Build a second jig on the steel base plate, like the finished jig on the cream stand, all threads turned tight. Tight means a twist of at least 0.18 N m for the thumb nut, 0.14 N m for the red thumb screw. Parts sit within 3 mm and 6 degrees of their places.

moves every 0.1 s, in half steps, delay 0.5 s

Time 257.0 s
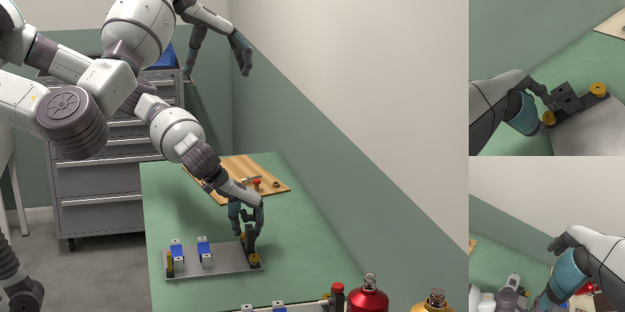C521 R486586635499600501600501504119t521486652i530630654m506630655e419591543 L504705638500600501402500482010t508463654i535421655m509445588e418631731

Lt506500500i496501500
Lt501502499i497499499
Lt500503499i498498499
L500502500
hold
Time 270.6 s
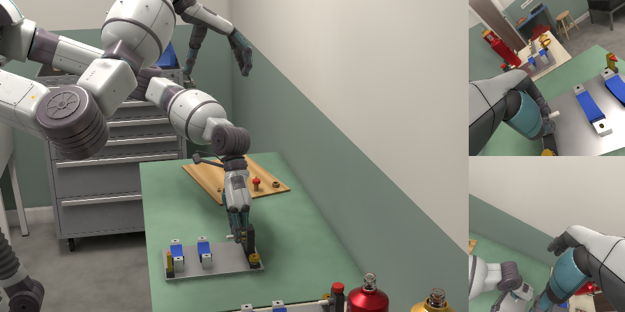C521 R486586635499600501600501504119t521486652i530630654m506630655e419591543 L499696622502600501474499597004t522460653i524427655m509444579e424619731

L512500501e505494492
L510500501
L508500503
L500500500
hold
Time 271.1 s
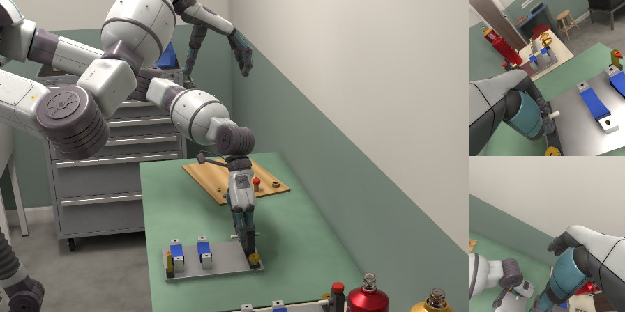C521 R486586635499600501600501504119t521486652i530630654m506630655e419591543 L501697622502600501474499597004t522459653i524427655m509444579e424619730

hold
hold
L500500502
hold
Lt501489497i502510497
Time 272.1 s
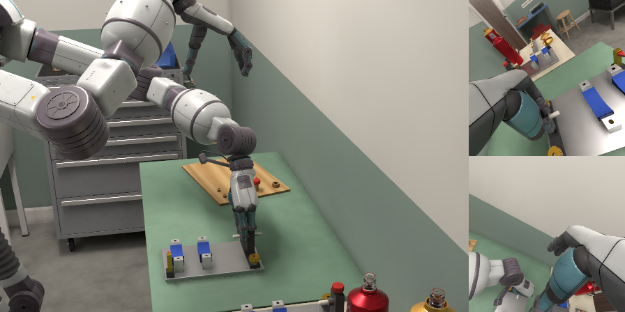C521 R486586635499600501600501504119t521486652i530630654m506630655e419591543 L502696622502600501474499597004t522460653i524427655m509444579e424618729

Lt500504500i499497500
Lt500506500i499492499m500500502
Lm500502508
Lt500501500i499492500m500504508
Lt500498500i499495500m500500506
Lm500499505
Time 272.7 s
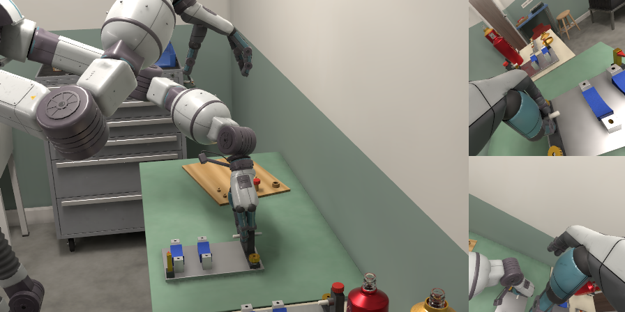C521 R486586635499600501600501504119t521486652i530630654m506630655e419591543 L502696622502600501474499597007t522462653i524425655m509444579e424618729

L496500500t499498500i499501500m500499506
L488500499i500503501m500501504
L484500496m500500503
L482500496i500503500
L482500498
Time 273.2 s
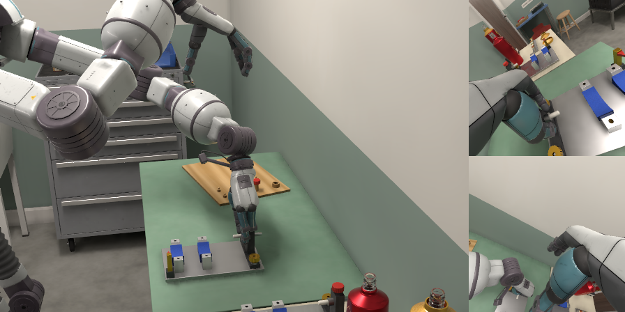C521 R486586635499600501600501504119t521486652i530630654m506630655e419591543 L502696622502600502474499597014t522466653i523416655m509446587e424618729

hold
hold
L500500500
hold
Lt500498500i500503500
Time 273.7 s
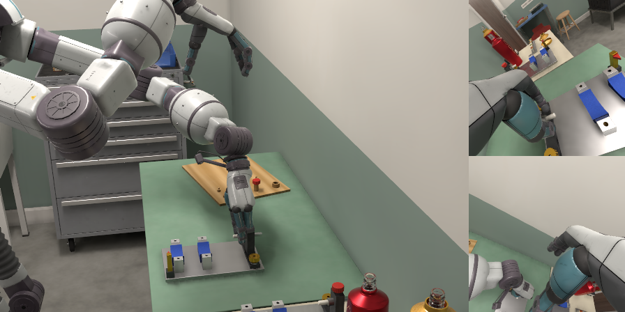C521 R486586635499600501600501504119t521486652i530630654m506630655e419591543 L499696622502600502474499597012t521464653i523419655m509446592e424618731

Lt500495500i501506500
Lt501495499i501505499
Lt500499500i500502500
Lt500499500i500501500
Lt500495499i501506499m500500498
Lt500499500i500501500m500500501
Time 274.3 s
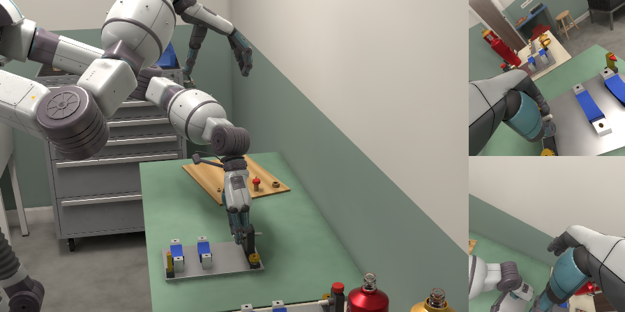C521 R486586635499600501600501504119t521486652i530630654m506630655e419591543 L498697622502600502474499597008t521462653i523422655m509446593e424618732

L502500500m500500501
L504500500m500500501
L506500501
L506500501
L504500500
L504500500
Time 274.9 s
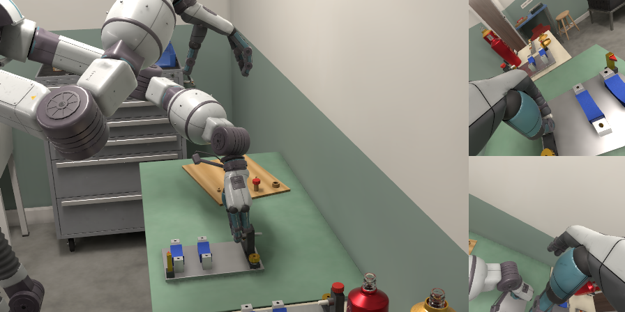C521 R486586635499600501600501504119t521486652i530630654m506630655e419591543 L498697622502600502474499597002t522458653i524426655m509446593e424618732

L504500500
L504500500
hold
hold
Li500499500
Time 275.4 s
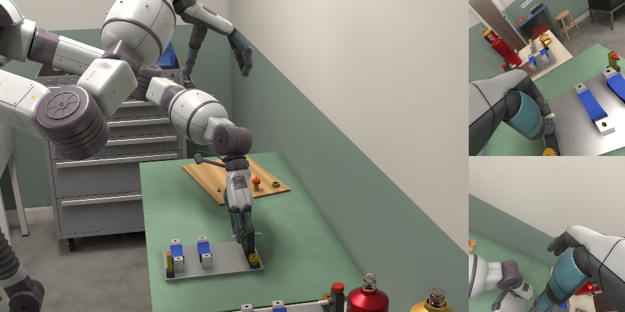C521 R486586635499600501600501504119t521486652i530630654m506630655e419591543 L500697622502600502474499597003t522459653i524426655m509445593e424618731

Lt500503500i500496500
Lt500507500i499493500
Lt500508500i499492500
hold
hold
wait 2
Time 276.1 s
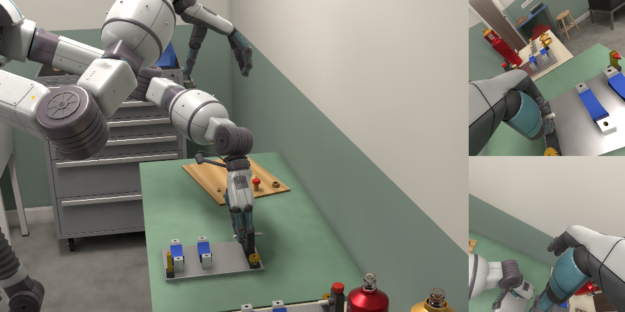C521 R486586635499600501600501504119t521486652i530630654m506630655e419591543 L500697622502600501474499597006t521461653i524423655m509445593e424618731

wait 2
L500488500t500502500i500498500
L500474500t500504500i499496500
R500500500 L500464502
L500462502
L502452504500494500500e508470519
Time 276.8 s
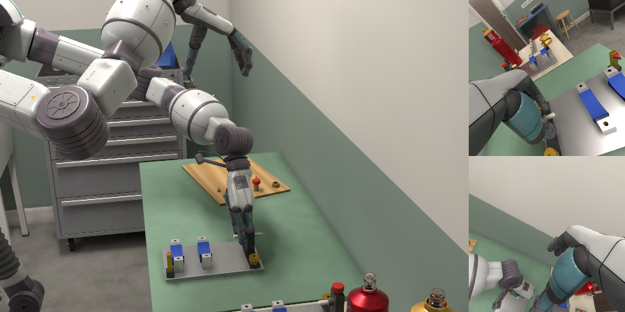C521 R486586635499600501600501504119t521486652i530630654m506630655e419591543 L500697622502600502474499597016t521467653i523417655m509445593e424618731

L503440508500486500500e509458529
L504428521500476500500e506452541
L505420533498470502500e503450553
L507416549498468502500
L509422565500468500500
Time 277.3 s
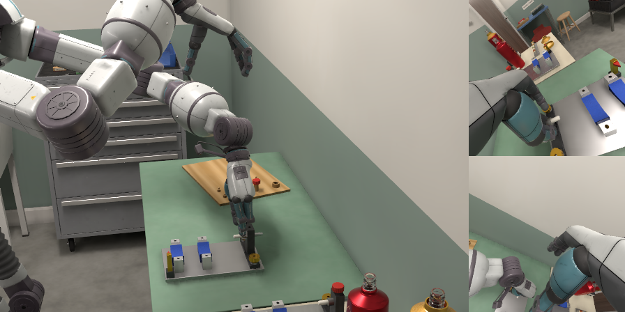C521 R486586635499600501600501504119t521486652i530630654m506630655e419591543 L500687622502600502473499596021t521471653i522413655m509445593e425613734

L512432580500466500500
L513444590500466500500
L514462600500468502500e474472574
L516474602500468500500e470476571
L515486604500466500500e467486569
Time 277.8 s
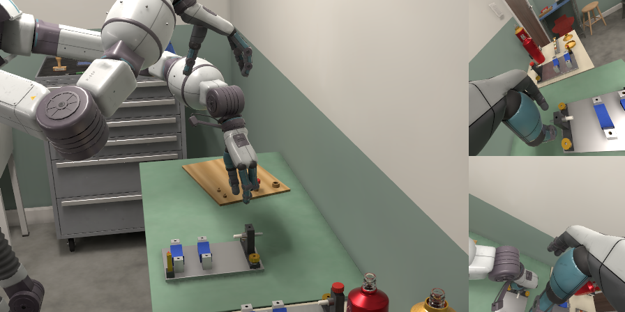C521 R486586635499600501600501504119t521486652i530630654m506630655e419591543 L502666633502600502448500585021t521471653i522413655m509445593e425600749

L513498606500466502500e465494565
L515506606500468500500e466498561
L517510606500468500500e464500555
L515520604500468500500e465506549
L514524602500466500500e465508545
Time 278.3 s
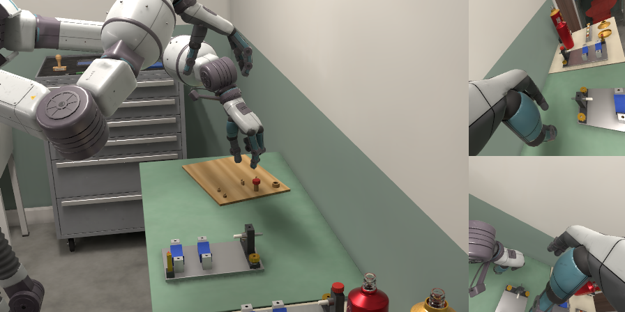C521 R486586635499600501600501504119t521486652i530630654m506630655e419591543 L505656660502600501423501564021t521471653i522413655m509445593e418594769

L512534602502466500500e468512539
L514538600502468500500e468514535
L514546596500468500500e471516529
L515552592500466500500e473520523
L513560588500466500500e476524516
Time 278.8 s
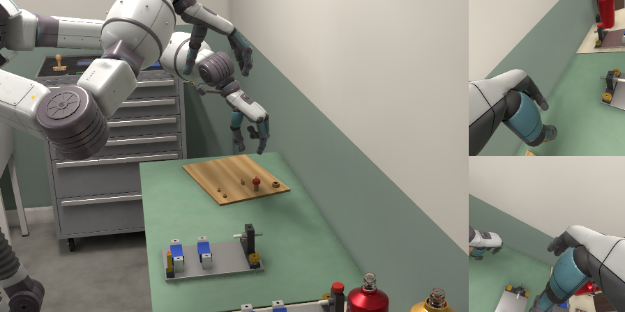C521 R486586635499600501600501504119t521486652i530630654m506630655e419591543 L509659686501600501408501540022t521471653i522413655m509445593e410594782

L510568579502468498500e481528510
L509572565502468498500e488532503
L505574549500470500500e493536493
L505566531500478500500e497532490
L504554517502486498500e499526488
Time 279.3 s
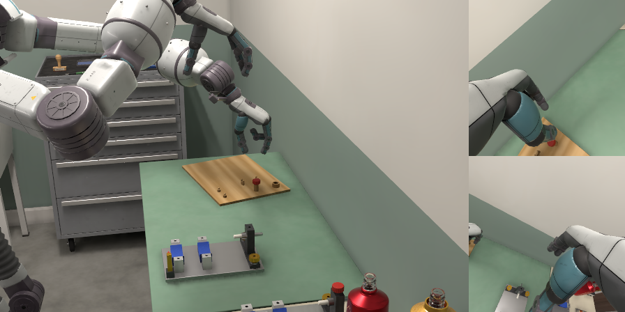C521 R486586635499600501600501504119t521486652i530630654m506630655e419591543 L513673715500600500400500506022t521471653i522413655m509445593e400600791

L499548506e501522490
L500530502
L500516500
L498510500
L500504500
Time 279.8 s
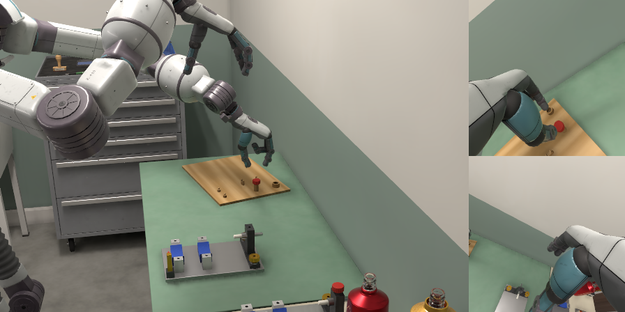C521 R486586635499600501600501504119t521486652i530630654m506630655e419591543 L515691728500600500402500483022t521471653i522413655m509445593e398608790

L500502500
hold
hold
L498508500
L498518498
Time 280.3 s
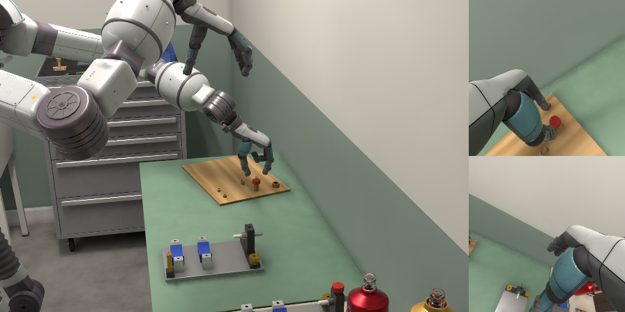C521 R486586635499600501600501504119t521486652i530630654m506630655e419591543 L515696728501600501402501482022t521471653i522413655m509445593e398610789

L498528498500498502500
L500528498
L500524500
L500516498
L500508500
hold
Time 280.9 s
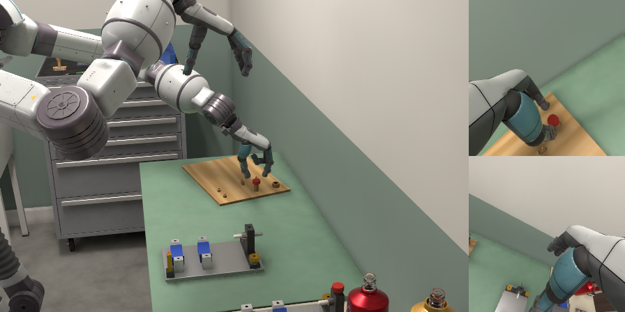C521 R486586635499600501600501504119t521486652i530630654m506630655e419591543 L515699728500600501402500482022t521471653i522413655m509445593e398612788

hold
hold
Lt500496500i501504500
Lt500494500i501506500
hold
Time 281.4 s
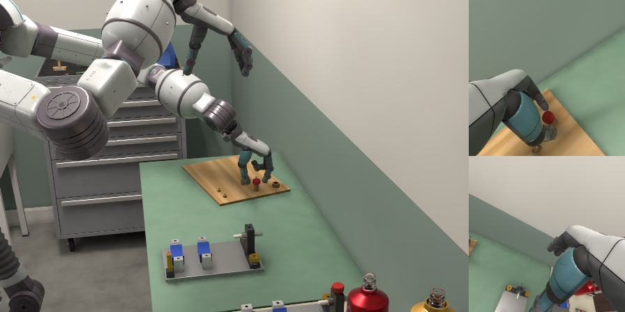C521 R486586635499600501600501504119t521486652i530630654m506630655e419591543 L515703728500600501402500481022t521471653i522413655m509445593e399614787

Lt500496500i500506500
Lt500496500i500505500
Li501506500
Lt500500499i500502500
Lt501496499i501505499m500500499
Lt501492498i501508497m500501496
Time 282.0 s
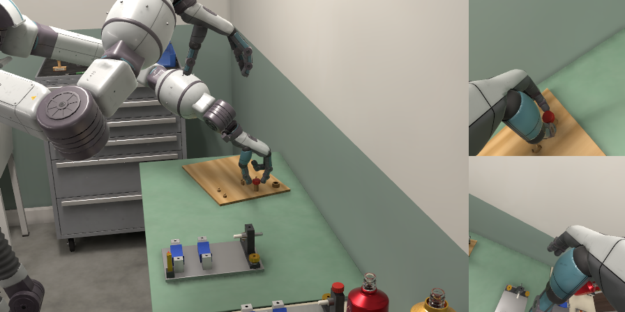C521 R486586635499600501600501504119t521486652i530630654m506630655e419591543 L515703728500600501402500481013t521465653i523419655m509446593e399614787

Lt501489498i502510497
Lm500500496
Lt501489497i501510497m500500496
Lm500500496
Lm500500496
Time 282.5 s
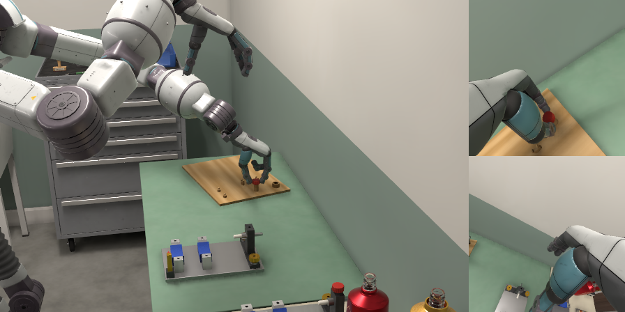C521 R486586635499600501600501504119t521486652i530630654m506630655e419591543 L515703728500600501402500481010t522464653i524423655m509446592e399614787

hold
L500494500m500500496
L500482500
L500472500t502490498m500500496
L500468498e501480508
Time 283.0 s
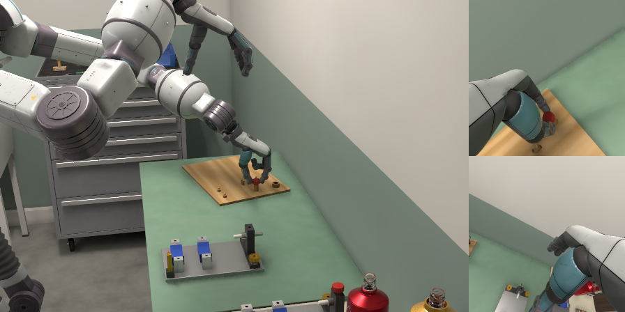C521 R486586635499600501600501504119t521486652i530630654m506630655e419591543 L515703728500600501402500481008t521463653i523423655m509446585e399614787

L499466494m500499498e503478506
L499462488
L499462474
L496460457
L496462437
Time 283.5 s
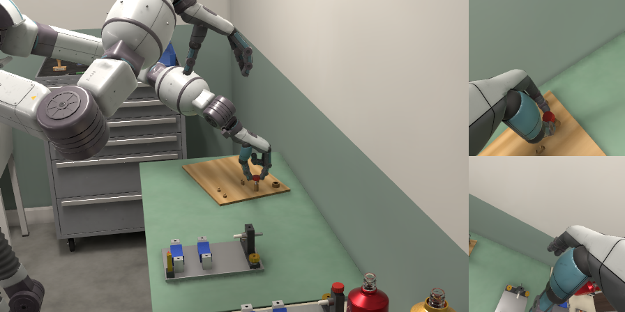C521 R486586635499600501600501504119t521486652i530630654m506630655e419591543 L515698727500600501402500482009t521464653i524423655m509446580e398612788

L494464419e527492471
L494466407500500500500e534492463
L492468401e535496455
L491474396e538502448
L493476395e538502444
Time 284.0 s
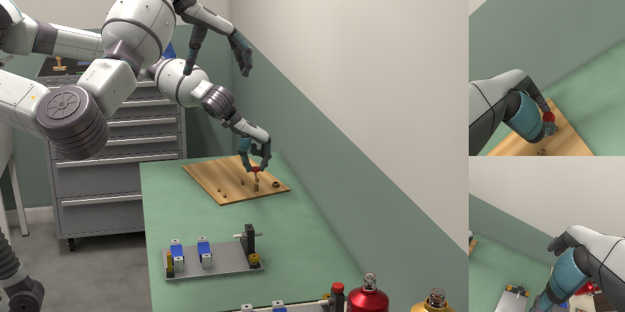C521 R486586635499600501600501504119t521486652i530630654m506630655e419591543 L514687718500600501402500481009t522464653i524423655m509445579e401609787

L493482395e536504439
L493480395e537504437
L493480395e535502433
L491488394e533504429
L491488394500502498500e530502427
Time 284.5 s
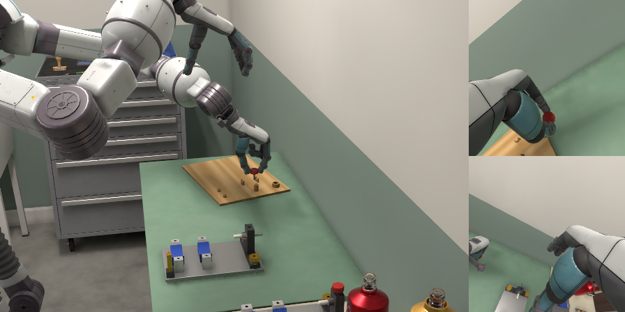C521 R486586635499600501600501504119t521486652i530630654m506630655e419591543 L512680691500600501402500481009t522464653i524423655m509445579e411608774

L491492394e528504422
L491494394e527506418
L491498394e525506414
L492500399e521506418
L494504407498500498500e514506421
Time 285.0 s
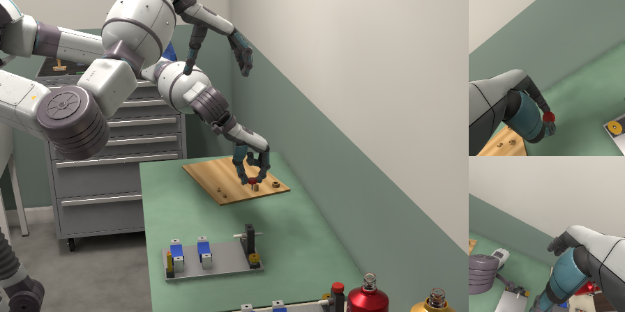C521 R486586635499600501600501504119t521486652i530630654m506630655e419591543 L510675665501600501402501482009t522464653i524423655m509445579e419609759

L492510421e509508431
L495512435
L495520455
L498520478
L501514492
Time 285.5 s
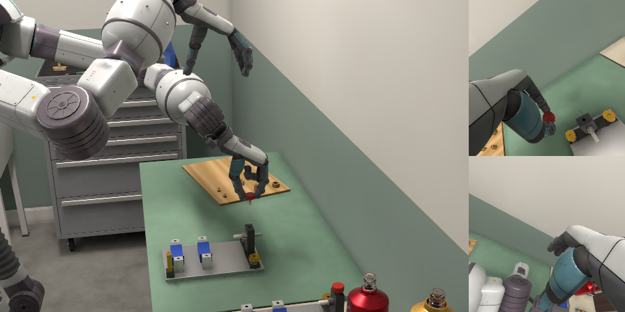C521 R486587635499600501600501504119t521486652i530630654m506630655e419591543 L507675634501600501402501482009t522464653i524423655m509445579e427611732

L500510498
L500506500
hold
L500502500
hold
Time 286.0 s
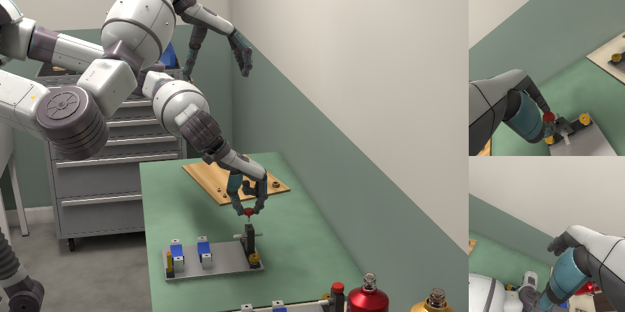C521 R486586635499600501600501504119t521486652i530630654m506630655e419591543 L506679624501600500402501482009t522464653i524423655m509445579e427613722

hold
hold
hold
L498504500
L500510500
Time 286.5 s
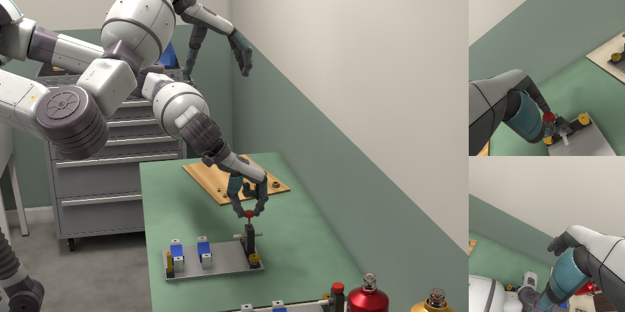C521 R486586635499600501600501504119t521486652i530630654m506630655e419591543 L506680624502600500402502482009t522464653i524423655m509445579e427614722

L500512500500500502500
L500510500
L500510500
L500512500
L500512500
L500512500
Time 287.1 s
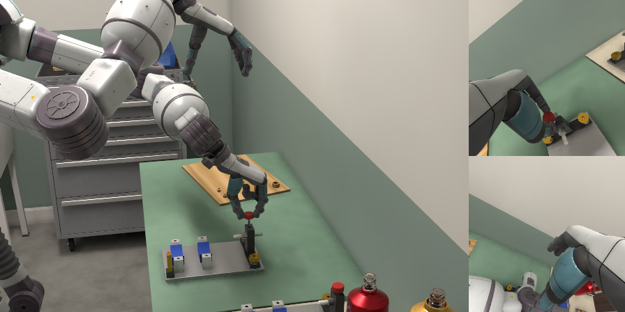C521 R486586635499600501600501504119t521486652i530630654m506630655e419591543 L506682624501600500402501482009t522464653i524423655m509445579e426615722

L500510500
L500510500e502498498
L500510500
hold
L500500500
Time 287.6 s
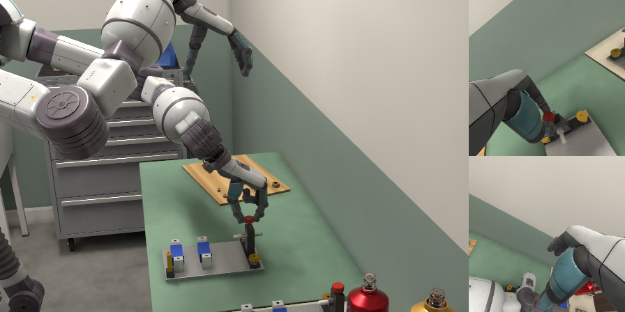C521 R486586635499600501600501504119t521486652i530630654m506630655e419591543 L506685624501600500402501482009t522464653i524423655m509445579e426616721

L500500500
hold
hold
hold
hold
L498500500t501489497m500500501
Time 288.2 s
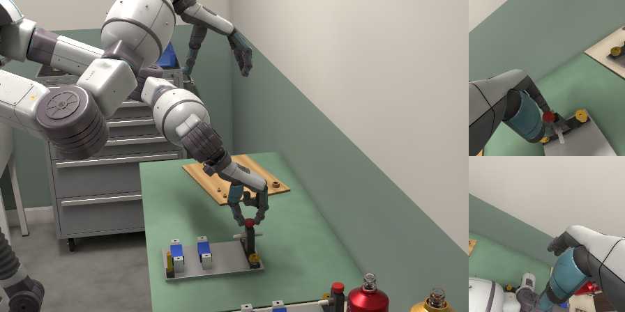C521 R486586635499600501600501504119t521486652i530630654m506630655e419591543 L507686624501600500402501482009t522463653i523422655m509445579e426616721

Lt500499499i500501499m500500502
Lt500505500i500495500m500500503
Lm500500503
Lm500500503
L500500502m500500503
hold
Lt500498500i500503500m500500502
Lt501492499i501509499
Lt501486498i501514498m500500502
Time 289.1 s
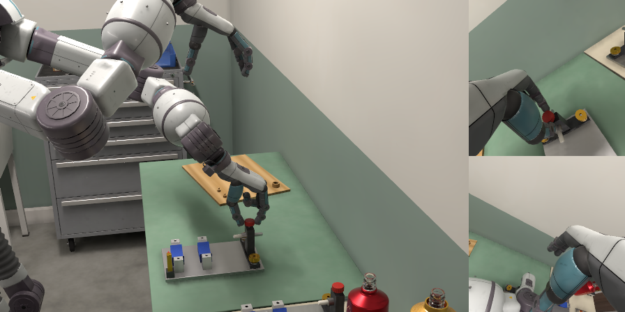C521 R486586635499600501600501504119t521486652i530630654m506630655e419591543 L506686624501600500402501482015t522467653i523418655m509445582e426616721

Lt501486497i502514497
Lt498488497i503514496
Lt497488497
Lt496487497i504514496
Lt496486497i505514496
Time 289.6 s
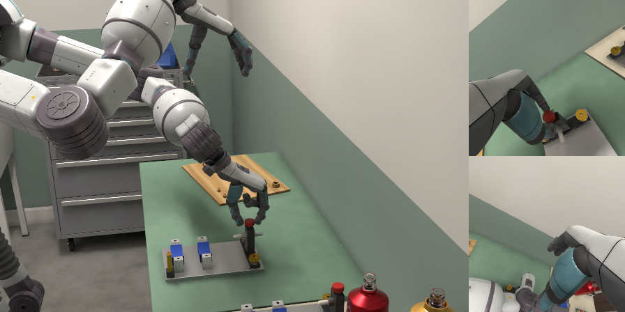C521 R486586635499600501600501504119t521486652i530630654m506630655e419591543 L506687624501600500402501482010t522463652i524421655m509445585e426616721

Lt496485498i505515496
Lt497485498i504516496m500500501
Lt499484498i503517496
Li501517496
Lt503486498
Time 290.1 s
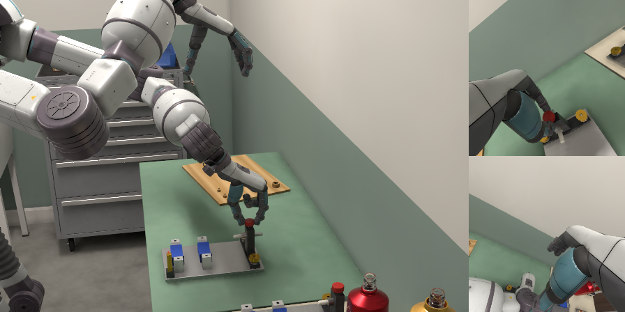C521 R486586635499600501600501504119t521486652i530630654m506630655e419591543 L506686624501600500402501482007t518461653i527422655m509445587e426616721

Lt496500500i503502499
Lt495503500i504499499
Lt497505500i503497499
Lt503508500i496494500
Lt511510500i489492500
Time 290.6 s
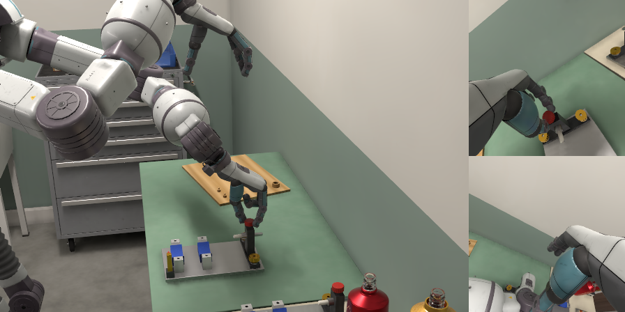C521 R486586635499600501600501504119t521486652i530630654m506630655e419591543 L506686624501600500402501482000t508455653i537428656m509445588e426616721

Lt516509500i485492500
Lt514504500i488496500
Lt508497499i493504499
Lt503489498i498511498
Lt502485497i501515497
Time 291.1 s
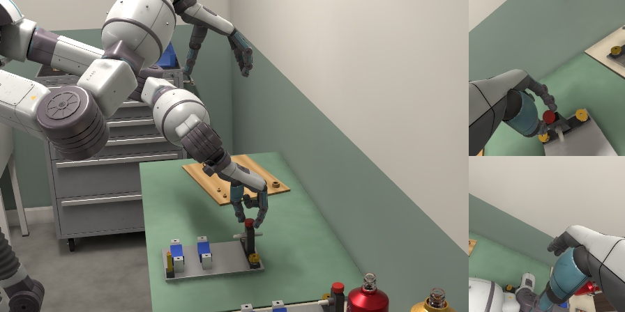C521 R486586635499600501600501504119t521486652i530630654m506630655e419591543 L506687624501600500402501482005t506460653i538424655m509445588e426616721

Lt498488498i502514497
Lt498488498i503514497
Lt497487497i504514496
Lt497487497i505514496
Lt496486497i505515496
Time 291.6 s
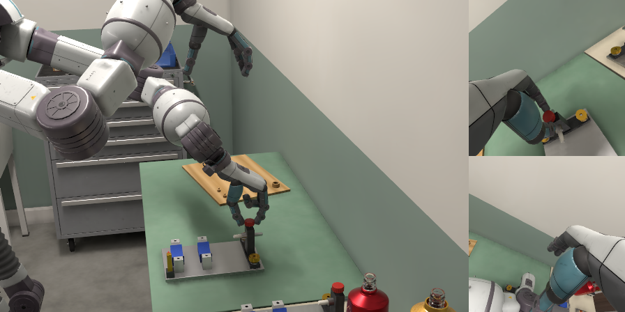C521 R486586635499600501600501504119t521486652i530630654m506630655e419591543 L506687624501600500402501482009t522463652i523421654m509445588e426616721

Lt497485498i505516496
Lt498484498i503516496
Lt500484498i502516496
Li500516496
Lt496499500i503504499
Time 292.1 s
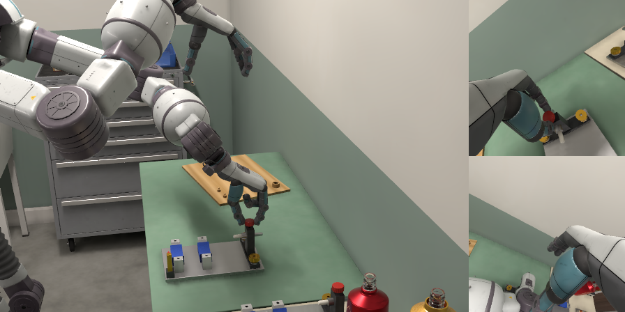C521 R486586635499600501600501504119t521486652i530630654m506630655e419591543 L506686624501600500402501482007t516461653i528422655m509445588e426616721

Lt495502500i503500499
Lt496504500i503498499
Lt501506500i499495500
Lt508509500i492492500
Lt515509500i486491500
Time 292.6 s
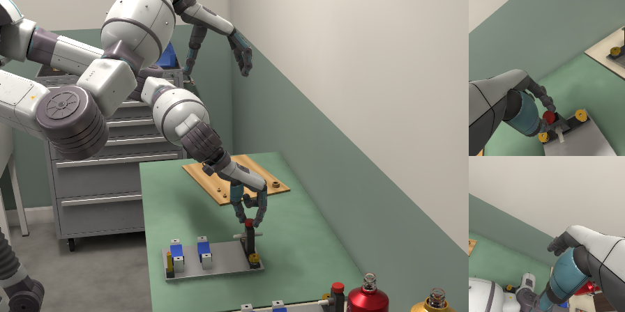C521 R486586635499600501600501504119t521486652i530630654m506630655e419591543 L506686624501600500402501482000t507454653i538429655m509445588e426616721

Lt515507500i486494500
Lt510500500i491501500
Lt505492499i497509499
Lt502486497i500514497
Lt499487497i502515497
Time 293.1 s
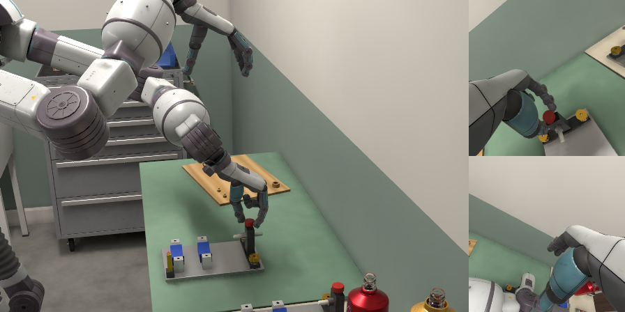C521 R486586635499600501600501504119t521486652i530630654m506630655e419591543 L506687624501600500402501482008t509462653i536422655m509445588e426616721

hold
Lt498488497i503514496
Lt497487497i504514496
Lt496486497i505515496
Lt496485497i505515496
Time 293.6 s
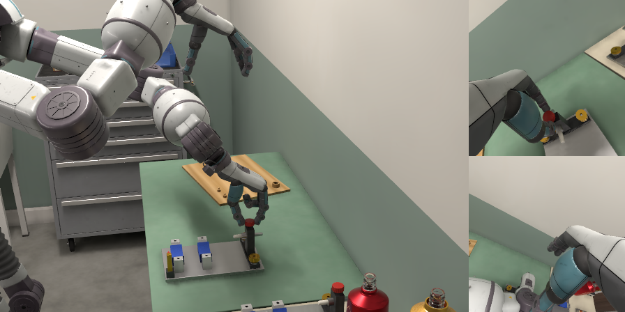C521 R486586635499600501600501504119t521486652i530630654m506630655e419591543 L506687624501600500402501482009t521462653i524422655m509445588e426616721

Lt498484498i504516496
Lt499484498i502516496
Lt501485498i500516496
Lt496497500i503504499
Lt496500500i504502499
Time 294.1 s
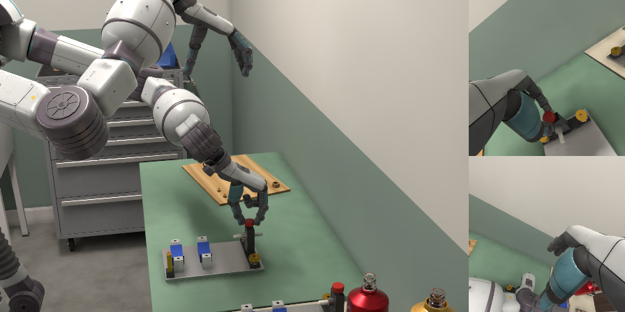C521 R486586635499600501600501504119t521486652i530630654m506630655e419591543 L506686624501600500402501482006t515461653i530423655m509445588e426616721

Lt495502500i505500499
Lt498504500i501497500
L500500500t505508500i495493500
Lt513510500i488491500
Lt516508500i485493500
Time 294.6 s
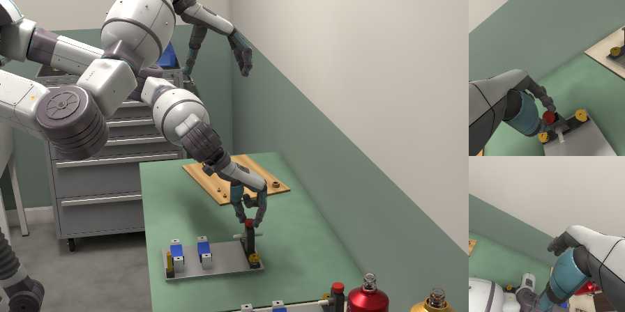C521 R486586635499600501600501504119t521486652i530630654m506630655e419591543 L506686624501600500402501482000t506456653i538428655m509445588e426616721

Lt512503499i488498499
Lt507495499i494506499
Lt503488498i499512498
Lt502486497i501514497
Lt498488497i502514497
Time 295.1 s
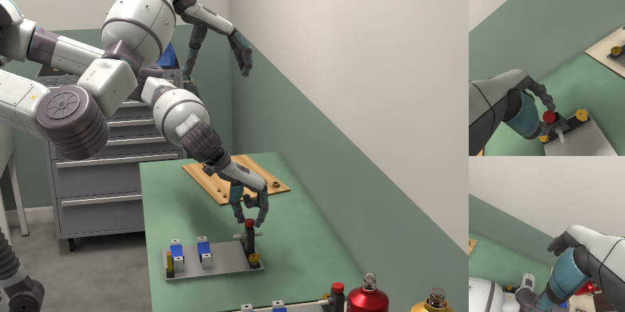C521 R486586635499600501600501504119t521486652i530630654m506630655e419591543 L506687624501600500402501482011t513464653i533420655m509445588e426616721

Lt498488497i503514496
Lt497487497i505514496
Lt496486497i505514496
Lt496485497i505515496
Lt497484498i504516496
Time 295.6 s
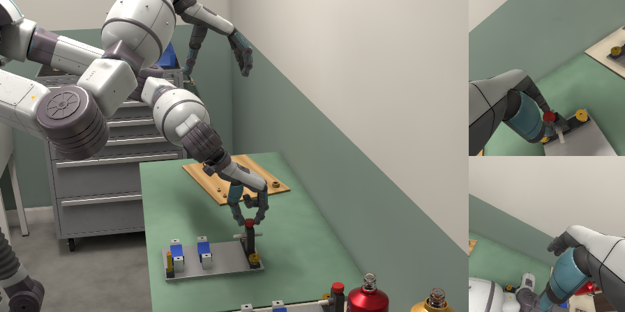C521 R486586635499600501600501504119t521486652i530630654m506630655e419591543 L506686624501600500402501482008t521462653i523422655m509445588e426616721

Lt498484498i503516496
Lt500484498i501516496
Li499516496
Lt497500500i504503499
Lt496503500i505500499
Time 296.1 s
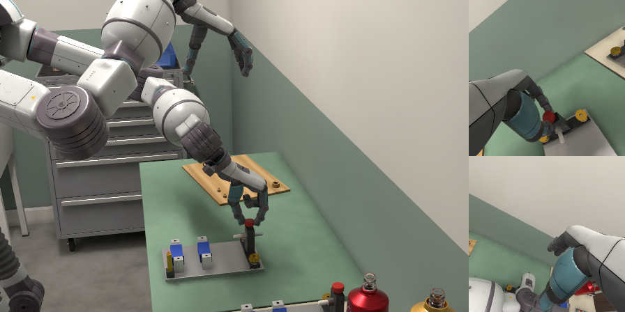C521 R486586635499600501600501504119t521486652i530630654m506630655e419591543 L506686624501600500402501482005t514460653i531423655m509445588e426616721

Lt496504500i503498499
Lt502507500i498494500
Lt509509500i490492500
Lt515509500i485492500
Lt514505500i486496500
